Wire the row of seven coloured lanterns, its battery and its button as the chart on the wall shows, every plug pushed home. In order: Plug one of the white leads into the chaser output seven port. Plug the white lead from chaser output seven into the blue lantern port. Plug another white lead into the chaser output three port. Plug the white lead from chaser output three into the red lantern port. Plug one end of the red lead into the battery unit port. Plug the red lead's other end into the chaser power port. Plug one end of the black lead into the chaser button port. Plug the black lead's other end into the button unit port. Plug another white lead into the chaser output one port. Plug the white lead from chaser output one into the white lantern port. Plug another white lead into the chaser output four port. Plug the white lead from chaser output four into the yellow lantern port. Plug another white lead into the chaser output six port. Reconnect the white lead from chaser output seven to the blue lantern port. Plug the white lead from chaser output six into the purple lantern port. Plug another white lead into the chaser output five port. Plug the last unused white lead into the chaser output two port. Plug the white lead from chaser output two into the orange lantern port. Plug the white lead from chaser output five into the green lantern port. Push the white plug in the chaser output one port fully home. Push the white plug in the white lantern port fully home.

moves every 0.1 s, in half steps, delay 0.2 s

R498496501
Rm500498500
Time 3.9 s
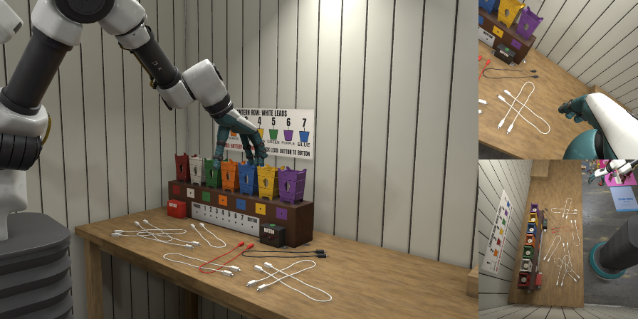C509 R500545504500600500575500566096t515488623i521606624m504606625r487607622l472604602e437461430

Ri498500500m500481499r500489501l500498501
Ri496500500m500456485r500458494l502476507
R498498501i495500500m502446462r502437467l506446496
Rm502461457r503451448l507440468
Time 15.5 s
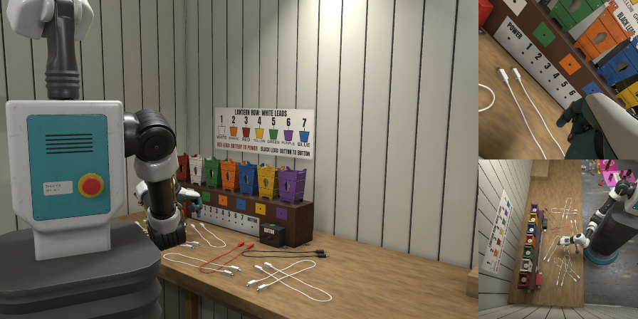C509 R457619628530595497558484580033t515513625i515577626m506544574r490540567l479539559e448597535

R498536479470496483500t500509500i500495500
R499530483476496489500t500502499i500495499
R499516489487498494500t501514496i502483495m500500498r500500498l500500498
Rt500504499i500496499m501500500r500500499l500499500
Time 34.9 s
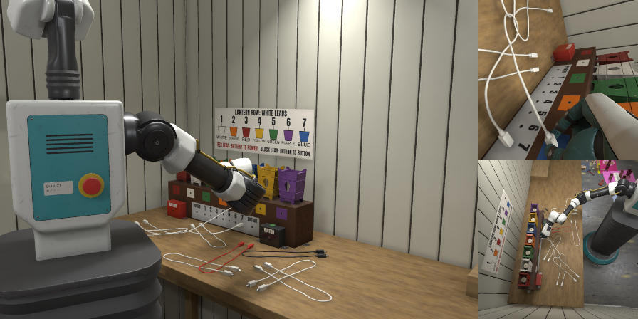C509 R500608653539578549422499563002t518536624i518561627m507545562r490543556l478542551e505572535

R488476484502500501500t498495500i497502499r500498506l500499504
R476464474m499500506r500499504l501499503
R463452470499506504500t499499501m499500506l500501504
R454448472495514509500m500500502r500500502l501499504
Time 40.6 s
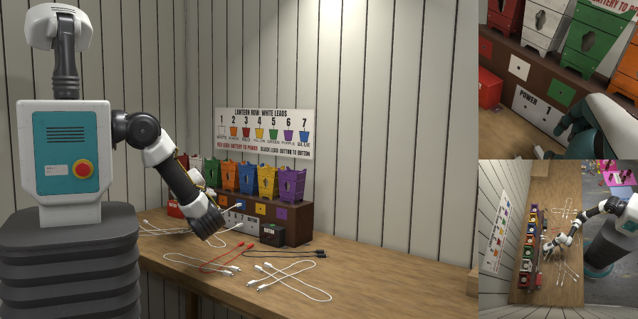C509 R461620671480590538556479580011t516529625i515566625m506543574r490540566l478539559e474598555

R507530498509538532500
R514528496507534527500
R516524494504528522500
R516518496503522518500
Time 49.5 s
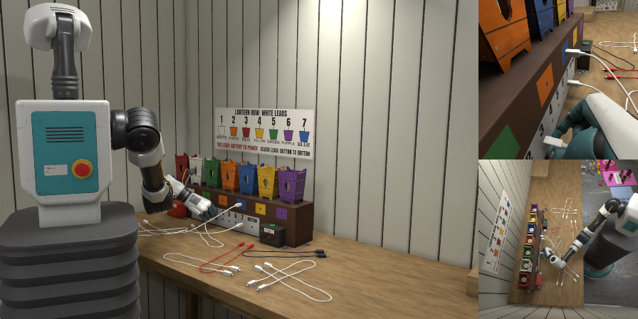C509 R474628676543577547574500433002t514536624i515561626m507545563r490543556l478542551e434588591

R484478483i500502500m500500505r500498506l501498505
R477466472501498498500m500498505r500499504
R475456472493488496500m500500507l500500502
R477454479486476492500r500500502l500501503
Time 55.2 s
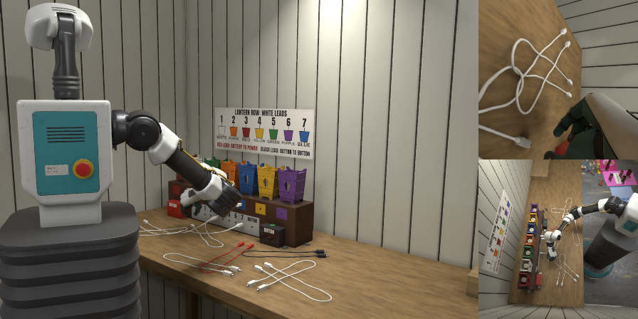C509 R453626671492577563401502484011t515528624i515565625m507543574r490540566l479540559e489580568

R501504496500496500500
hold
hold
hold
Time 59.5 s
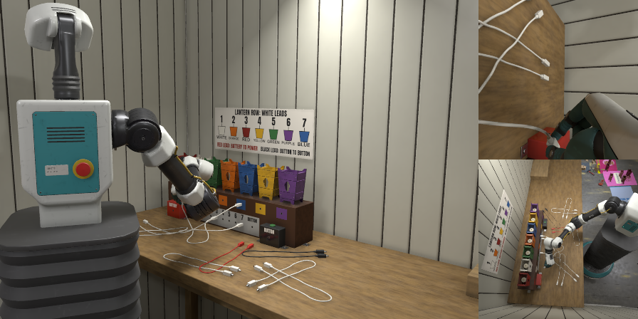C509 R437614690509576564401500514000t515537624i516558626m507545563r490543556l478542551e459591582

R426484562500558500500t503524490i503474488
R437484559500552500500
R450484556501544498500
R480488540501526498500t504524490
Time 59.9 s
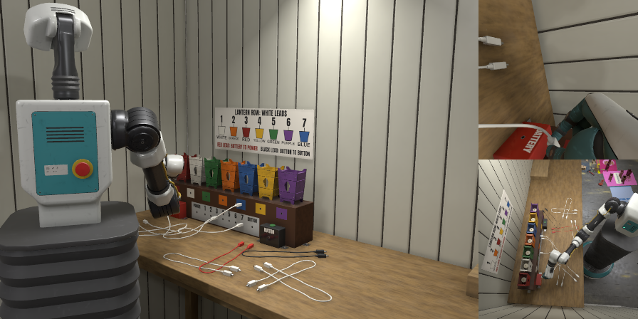C509 R422610705534577554416499554000t515537624i516558626m507545563r490543556l478542551e429587592

R503494524
R517498513t504521492i504477491
R514498510t502514495i502484494
Rt502511496i502487495
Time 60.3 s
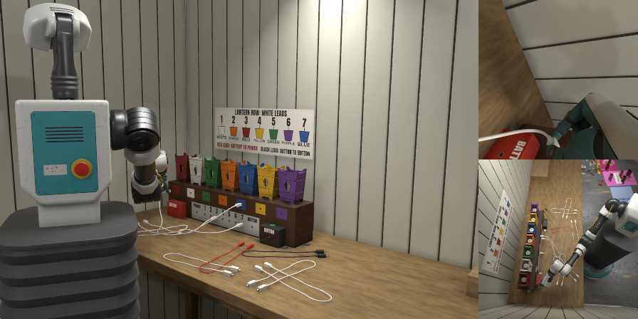C509 R419609713543577548425500567000t515537624i516558626m507545563r490543556l478542551e424580598

hold
R497496497t502512496i502487496
hold
hold
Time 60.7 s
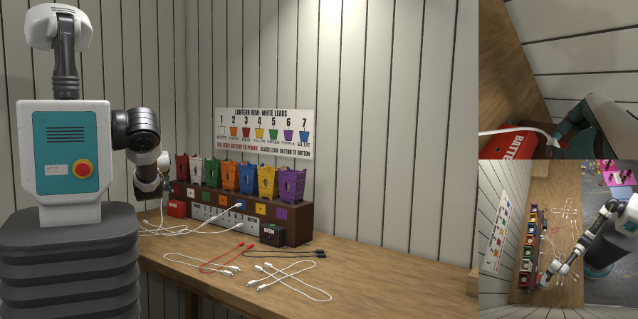C509 R421609715543577548425500567000t516536624i516558626m507545563r490543556l478542551e424580598

hold
R499496496
R499494496
R499494496
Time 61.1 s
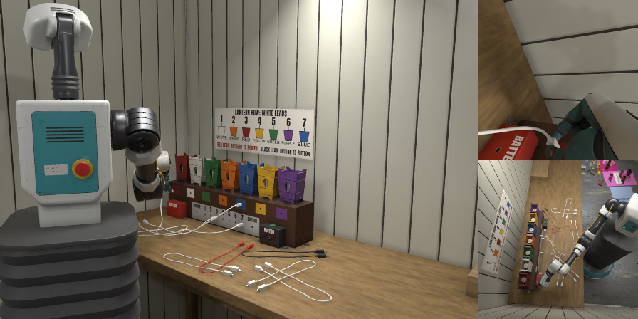C509 R421609714543576548425500567000t516536624i516558626m507545563r490543556l478542551e424580598

hold
hold
R502494501497502503500
R503492505494502505500
R504492507495500503500
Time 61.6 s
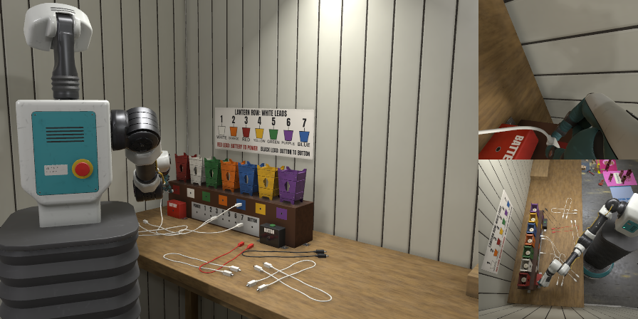C509 R421609714543577548425500567000t516536624i516558626m507545563r490543556l478542551e424579599

R507496506498500501500
R507494504
R505494504
R505496504
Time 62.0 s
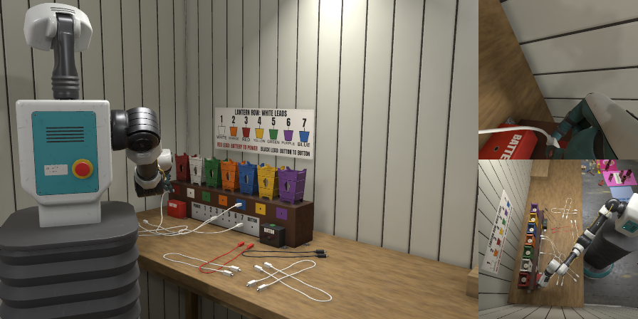C509 R422608716541579545426500567000t516536624i516558626m507545563r490543556l478542551e425576601

R505496504
R507496504t501515495i503485494
R508496502t500517494i503483493
R508496502t500520493i503481492
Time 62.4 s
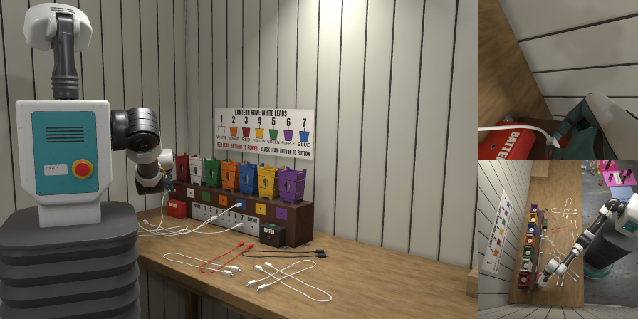C509 R423608717541579545426500567000t517536624i516558626m507545563r490543556l478542551e425575602

Rt501522491i504478491
Rt501524490i505476490
Rt501526489i505474488
R504496499i505473488
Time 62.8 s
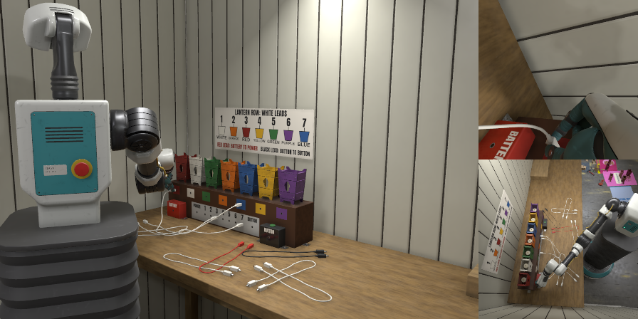C509 R423608718541579545426500567000t517537624i516558626m507545563r490543556l478542551e426574603

hold
R508496500
R512496501
R515496504
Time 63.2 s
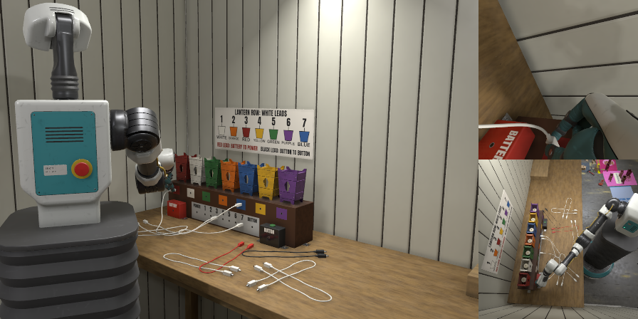C509 R424608718541579545426500567000t517537624i517558626m507545563r490543556l478542551e426574603

R517496505
R517496507
R519498508
R519496508
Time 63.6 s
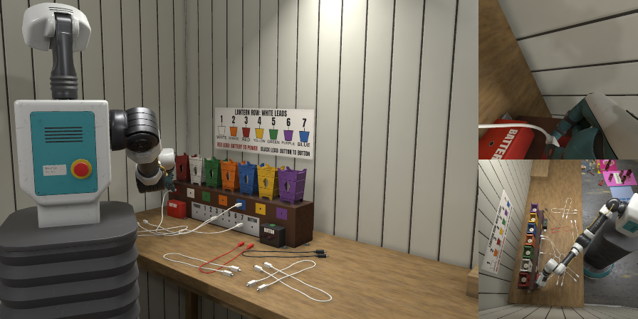C509 R424608718540580545426500567000t517537624i517558626m507545563r490543556l478542551e426573603

hold
hold
hold
R506496500t499521492i503476490
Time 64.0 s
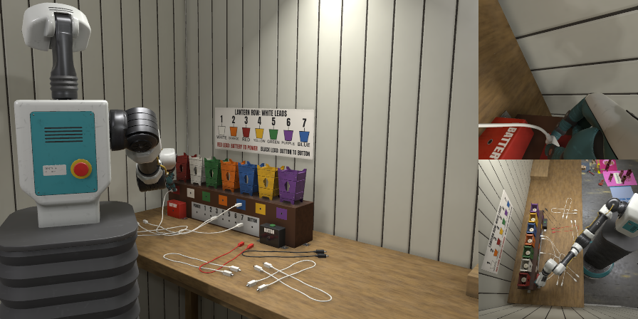C509 R425608719540580545426500567000t518538624i517558626m507545563r490543556l478542551e426573604

R499496496500500500500t500509497i501489496
Rt500499500i500501500
Rt501497500i500503500
Rt500495500i500504500
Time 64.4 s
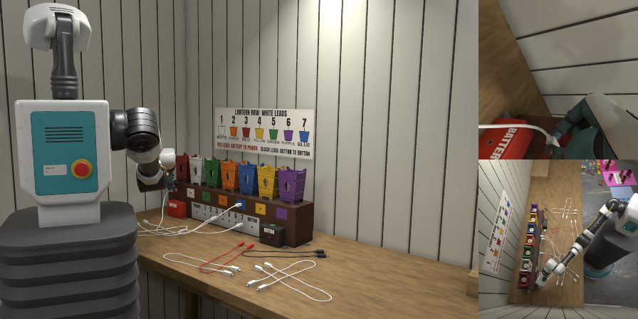C509 R425608719540580545425500567000t517537624i517559627m507545563r490543556l478542551e426573603

R501494496t499492500i499507499m500499504r500499504l501498502
R491482487t498494500i498506498m500498507r500499503l500499502
R481470478i498502499m500499509r500498506l500498505
R480458469502498501500i499499500m500500503r500499504
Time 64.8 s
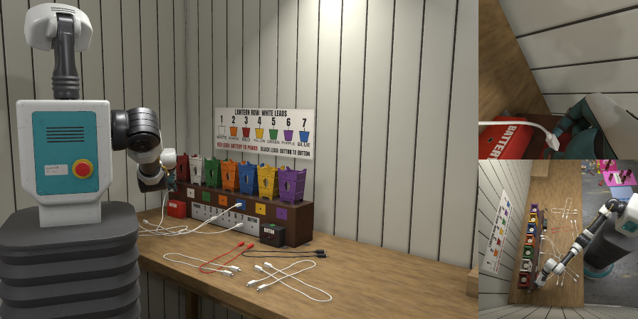C509 R425607718540580545426500567011t516529624i516567626m507543566r490542558l478541552e427574603

R490450464502496501500m500500502
R524454455503490503500m499500502r500500502l501500502
R557462446505484506500r500500502
R576478439504480507500m500500502r500500502l501500502
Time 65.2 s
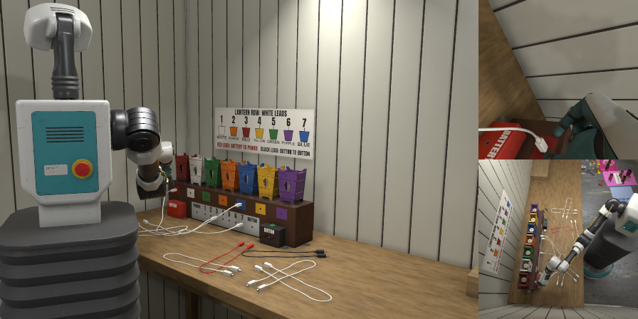C509 R424598711538579548423498564011t516528624i515566626m507543571r490541563l478539557e430581598

R579494436503476505500m500501502r500500502l500500502
R574508432499476502500r500500502
R564514429496478499500
R551518425493478496500
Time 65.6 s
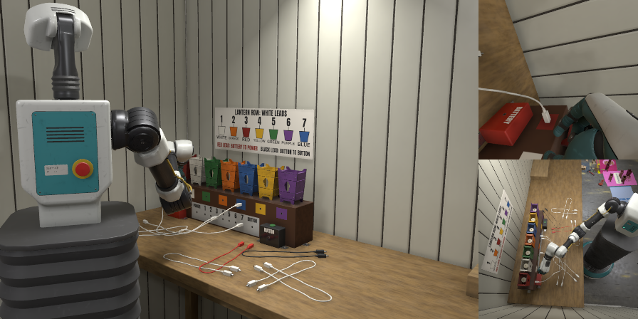C509 R440596697527579555414494550011t516528624i515566626m506543574r490541565l478539559e455588587

R541518424491480495500
R528518433491484495500
R520514445493488494500
R510508467495492496500
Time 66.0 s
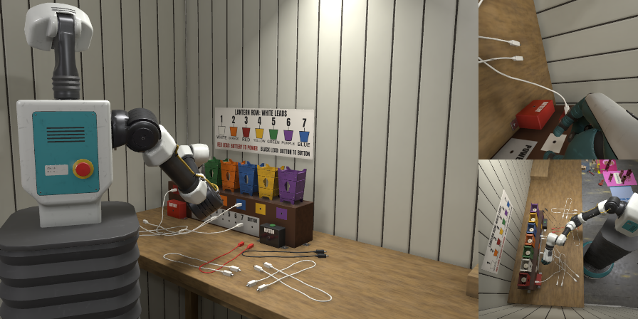C509 R450601682522581555407499538011t516528624i515566626m506544574r490541566l478539559e477586575

hold
hold
hold
hold
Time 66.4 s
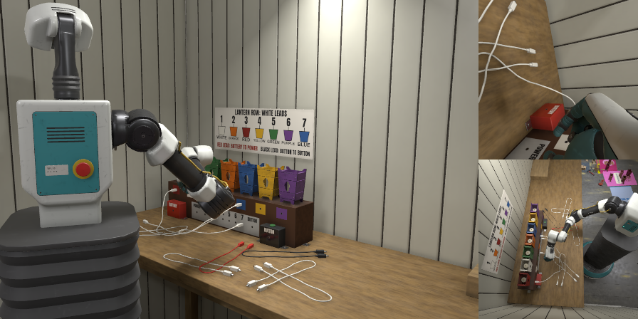C509 R451602678521582554406502534011t516528624i515566626m506544574r490541566l478539559e482584572

hold
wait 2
B501502497
B505508487
R496496499 B510516472
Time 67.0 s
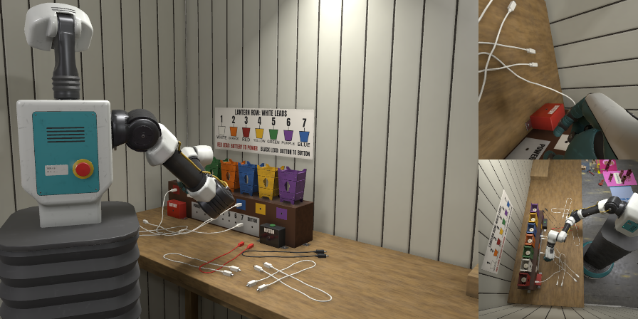C509 R451602678521582553406502535011t516528624i515566626m506544574r490541566l478539559e482584572

B515523459
B520530448
B524535438
B527539431
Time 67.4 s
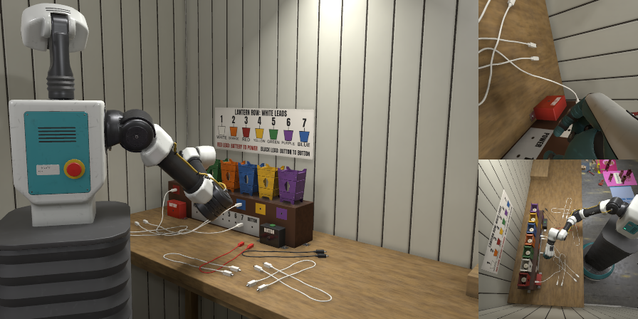C509 R458602674526582551410501544011t516528624i515566626m506544574r490541566l478539559e476584565

B529541428
B528540429
B527538432
B524534438
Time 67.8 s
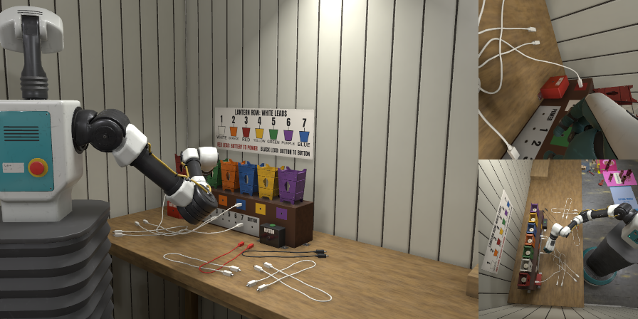C509 R469602663536582545421502561011t516528624i515566626m506544574r490541566l478539559e465584552

B520530446
B516524458
B511516471
B505507486
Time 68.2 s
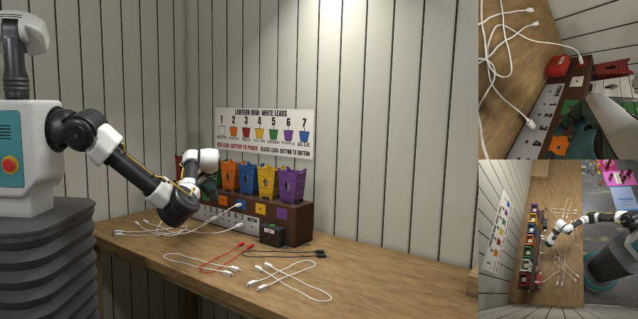C509 R477602653544582537433502575011t516528624i515566626m506544574r490541566l478539559e454584545

hold
hold
hold
hold
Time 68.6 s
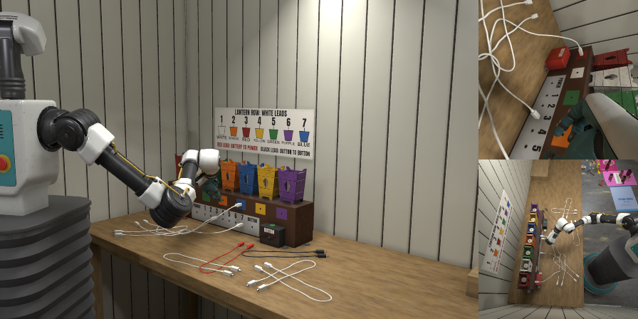C509 R479603651545582536436502577011t516528624i515566626m506544574r490541566l478539559e453584543

hold
hold
hold
hold
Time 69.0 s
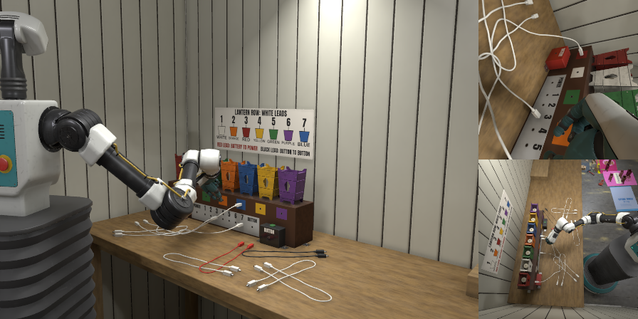C509 R479602651545582536436502577011t516528624i515566626m506544574r490541566l478539559e453584544

R499492475492488506500
R499488448482474511500
R510494424477464516500
R522506411475462520500
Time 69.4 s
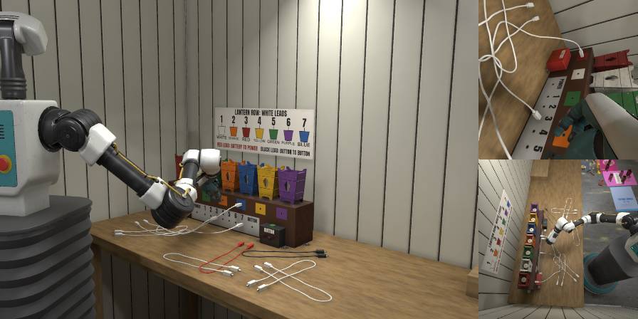C509 R479602647541584535432503573011t516528624i515566626m506544574r490541566l478539559e459577539

R537522411484466518500
R545540417494472515500
R553556432507482506500
R557568448517490499500
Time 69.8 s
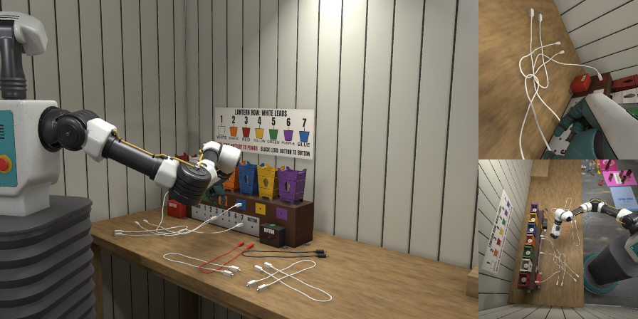C509 R485606629522593531415502552011t516528624i515566626m506544574r490541566l478539559e470557528

R550572456526498491500
R542570462532506484500
R532556468528510481500
R522540475520510481500
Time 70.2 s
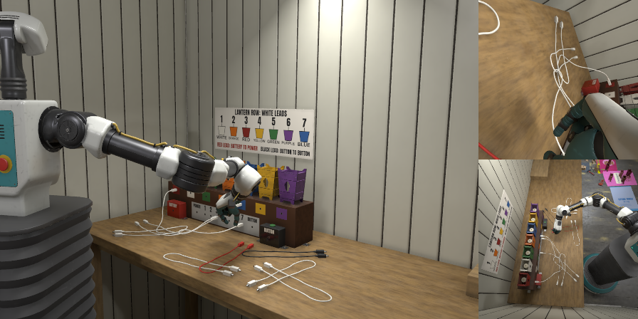C509 R496621619522586546412497548011t516528624i515566626m506544574r490541566l478539559e471551522

R510520486512506487500
hold
hold
hold
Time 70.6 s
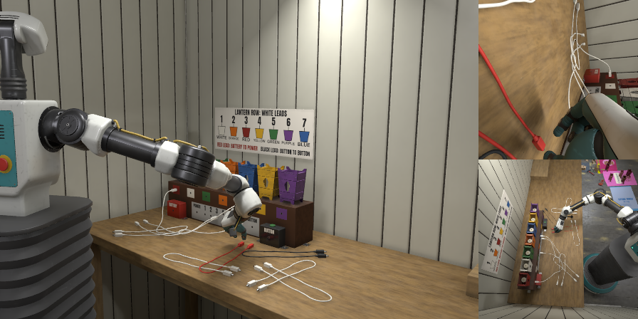C509 R502629614534576555415500553011t516528624i515566626m506544574r490541566l478539559e471549519

hold
hold
R496498501
hold
R496496499
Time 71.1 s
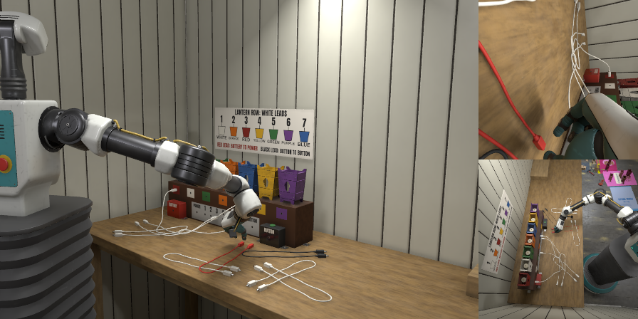C509 R501629615534576555415500553011t516528624i515566626m506544574r490541566l478539559e471550519

hold
hold
R498506506498498499500
R500518513498496499500
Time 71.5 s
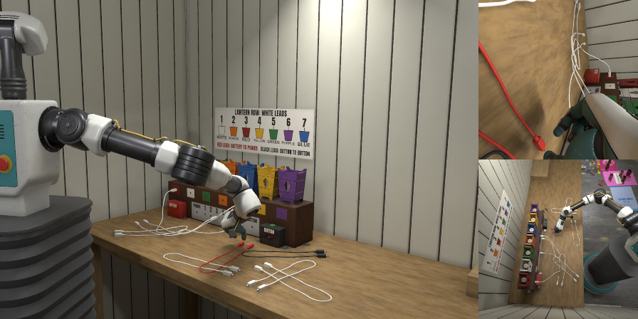C509 R501629614534576555415500553011t516528624i515566626m506544574r490541566l478539559e471549519

R500524513500494500500
R501524511
R500520506500498500500
R499514504
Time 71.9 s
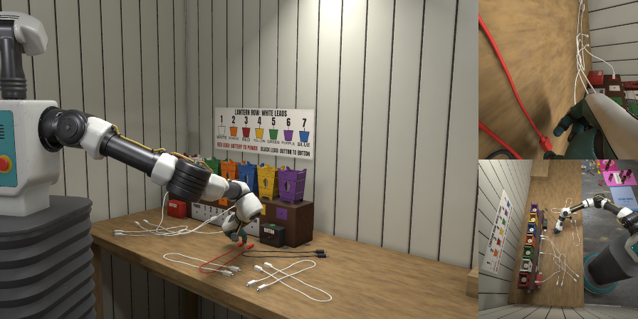C509 R502634617532577556413500550011t516528624i515566626m506544574r490541566l478539559e467562521

hold
hold
R498500499
hold
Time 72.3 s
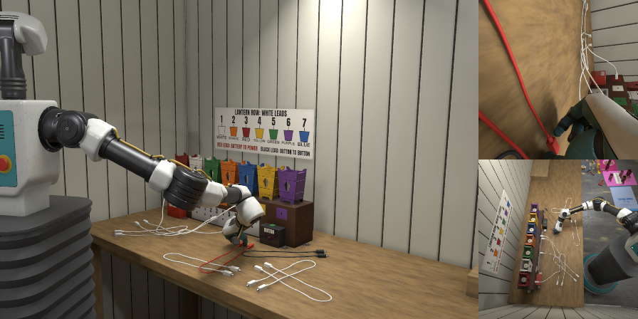C509 R502636618532577556413500549011t515528624i515566625m506544574r490541566l478539559e466565523

Rt501504500i501495500
hold
Rt501505500i501494500
Rt500504500i501493499
Rt500504500i501492499
Rt500504500i501492499
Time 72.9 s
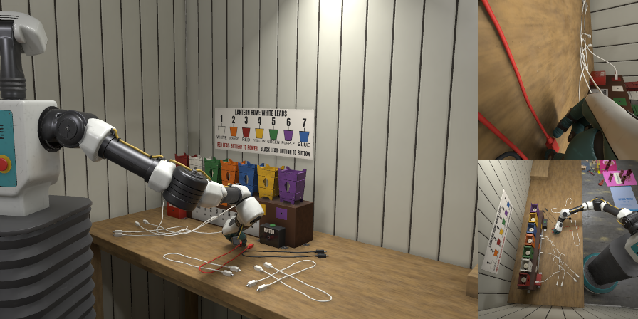C509 R502636618531577556413500549006t515532624i515563626m506544574r490541566l478539559e466565523

Rt500504500
Rt500500499
Rt500505498i501491497r500500499
Rt501510497i502486496m500500497r500500497l501500498
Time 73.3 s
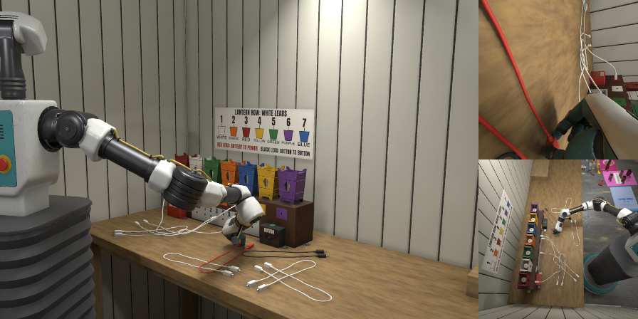C509 R502636618531577556413499549002t515535625i515560627m506544574r490541566l478539559e466565523

Rt502513496i503484494
Rm500500497r500500497l501500497
Rt501513496i503484494m500500497r500500497
Rm500500497l501500498
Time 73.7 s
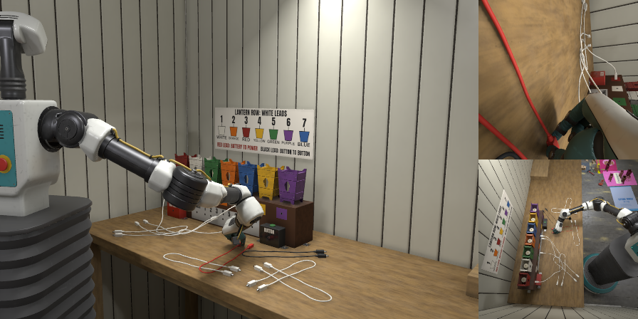C509 R502636618531577556413499549000t515537624i516558626m506544571r490541563l479539557e466565523

Rm500500497r500500497l500500498
hold
Rm500500497r500501497l500500498
R499498498t502515495i503481493m500500497l500501498
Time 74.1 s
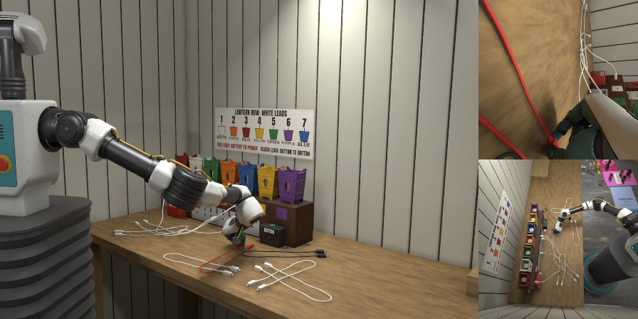C509 R502636618531577556413499549000t515537624i516558626m506544568r490540560l479539554e466565523

R498486499t503522491i505475489m500500497r500501498
R493470502498500501500i505475489m500500497l500501499
R480450505490496505500t502516494i503482493m500501498r499501498l500501499
R467436505480492511500t501510497i502488496m500501498l500501499
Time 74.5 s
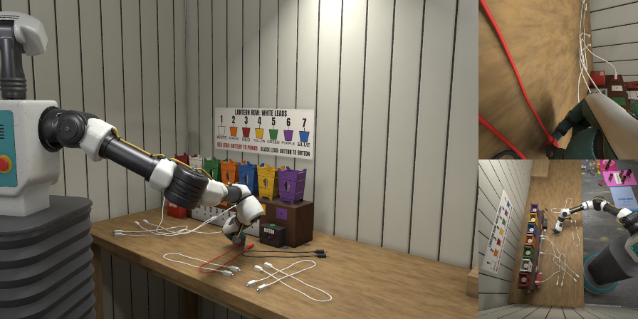C509 R502634618531577555413499549000t515537624i516558626m506544564r490541557l478541552e467562522

R453436503473492513500r500501499l500501499
R443444502471494514500
R430452503468494516500r500501500
R417458507468496516500
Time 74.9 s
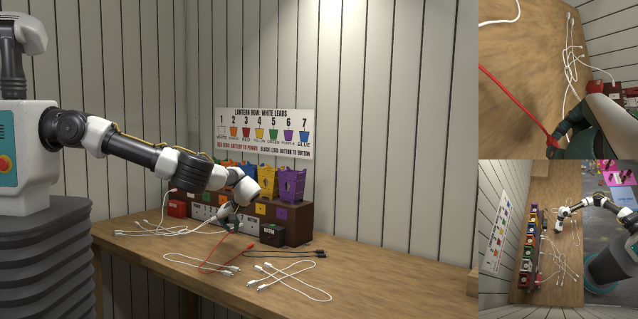C509 R492622618521588542410500545001t515536624i516558626m506545562r490542556l478542551e471553522

R406468516475498514500t502513496i502487495
R400476527483500510500t502511496i502488496
R400482535490502507500
R402488542496506507500
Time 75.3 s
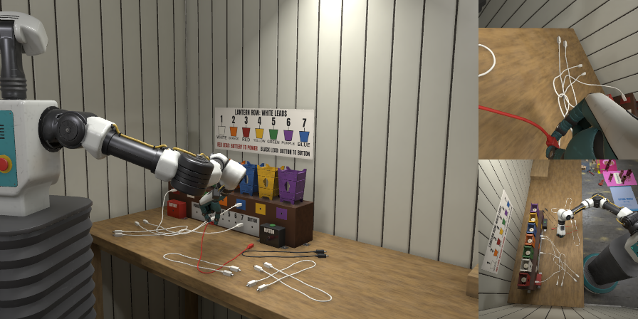C509 R472615621511596525410499543001t515536624i516558626m506545562r490543556l478542551e469559526

R404494549500508508500
R407498554504508507500
R408498557509508505500
R410498557511510505500
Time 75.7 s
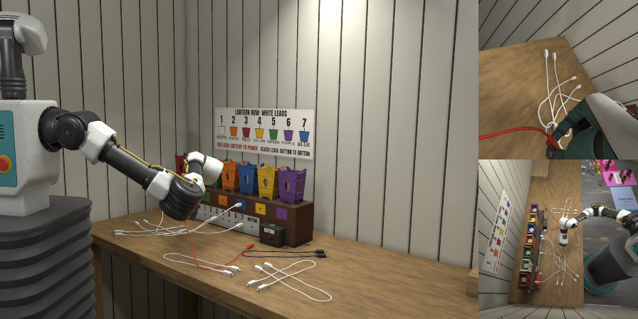C509 R451614631507597523412495547001t515536624i516558626m506545562r490543556l478542551e458579534

R410496557513510506500
R412496558517510507500
R416494561519510508500
R418492566519510508500
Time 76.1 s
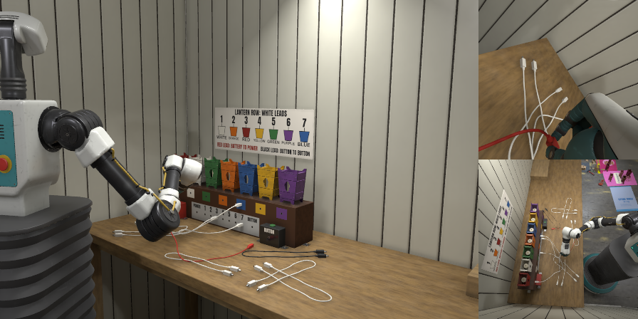C509 R432614644504595532416486553001t515536624i516558626m506545562r490543556l478542551e438596545

R423490571519510506500
R430492575517510505500t502513496i502487495
R440498585518510503500
R453506590518508497500t502515495i502485494
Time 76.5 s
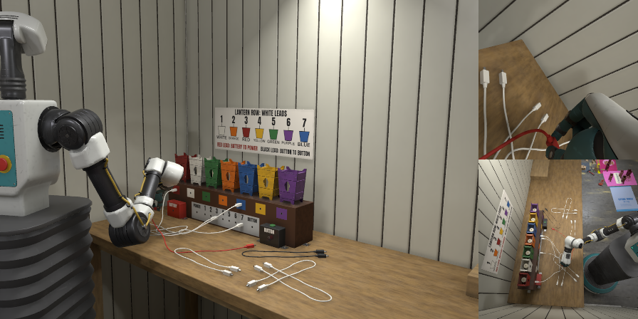C509 R415613660502590544421474556001t515536624i516558626m506545562r490543556l478542551e414605558

R469520591515508490500t503518494i503483494
R486532592515510486500t503520492i503481492
R504546587514514481500t503522491i504478491
R518556580512516479500t504524490i505476489
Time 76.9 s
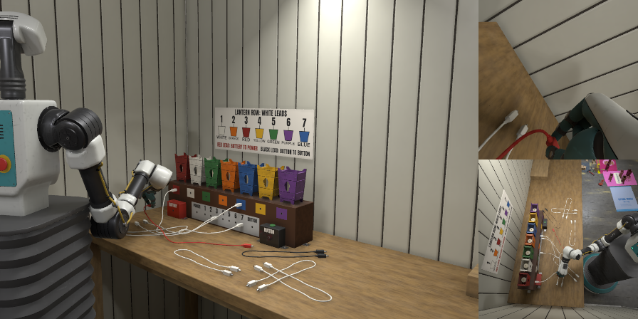C509 R409617681510584554424472558000t515536624i516557626m506545562r490543556l478542551e398602571

R527556570513516477500
R531546557510514480500t503523490
R528528539506510487500
R524508524
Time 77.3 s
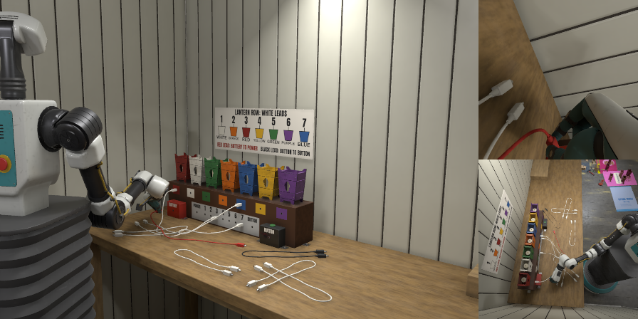C509 R414629698528576558427478564000t515537624i516557626m506545562r490543556l478542551e395597581

R519500514
R514496510t501516495i503482493
R507498504501500498500t501510497i502488496
hold
